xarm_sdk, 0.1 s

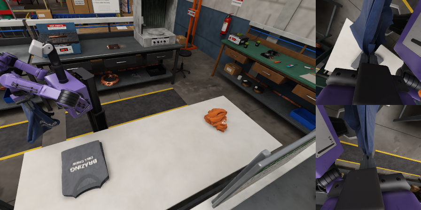R 321 -108 1223, 0 0 -100, 100 2 0, 5. L 320 108 1191, 0 0 -100, -100 -2 0, 8. Base. Camera 361 1145 1909, -60 -44 -67, -64 76 7
right.set_servo_cartesian([321.3, -108.5, 1223.4, -179.8, 0.0, 91.1])
right.set_gripper_position(41)
left.set_servo_cartesian([319.8, 107.8, 1190.5, 179.8, -0.1, -88.6])
left.set_gripper_position(71)
base.move(0.0, 0.0, 0.0)

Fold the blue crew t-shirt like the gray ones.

right.set_servo_cartesian([321.3, -107.7, 1223.5, -179.8, 0.1, 91.6])
right.set_gripper_position(0)
left.set_servo_cartesian([319.6, 108.7, 1191.1, 179.8, -0.1, -88.6])
left.set_gripper_position(66)
base.move(11.3, 0.6, 7.0)
